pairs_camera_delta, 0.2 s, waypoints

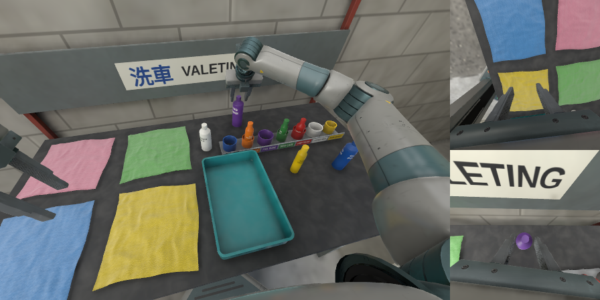R 62 -233 771, -4 21 98, 100 -6 5, 51. L -369 105 369, 14 64 76, -21 -73 65, 61. Base. Head -12 48. Camera 574, 0 -67 -74

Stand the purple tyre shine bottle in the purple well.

R: position x=-1 y=+0 z=+0 grip=-5 | L: position x=+0 y=+0 z=+0 rotation rx=+0.0 ry=+0.0 rz=+0.0 | base forward=+0 left=+0 turn_left=+0.0
